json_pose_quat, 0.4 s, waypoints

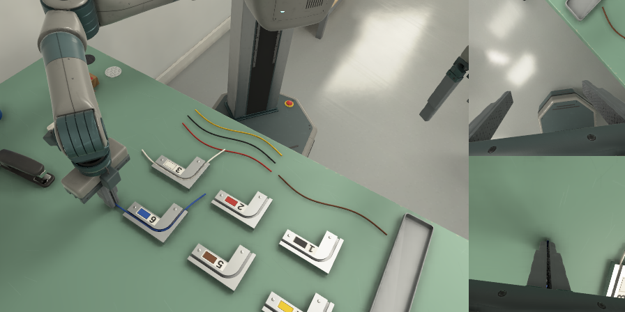R 539 -675 19, -5 -4 -100, -61 79 0, 3. L 653 104 203, 0 0 -100, 0 -100 0, 128. Camera 970 -565 729, -53 24 -81, 34 94 5
{"right": {"position": [0.539, -0.675, 0.019], "rotation": [0.033, 0.322, -0.946, 0.011], "gripper": 0.003}, "left": {"position": [0.653, 0.104, 0.203], "rotation": [0.001, -1.000, 0.000, 0.002], "gripper": 0.128}}

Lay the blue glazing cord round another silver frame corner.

{"right": {"position": [0.538, -0.675, 0.019], "gripper": 0.016}, "left": {"rotation": [0.001, -1.000, 0.000, 0.001]}}
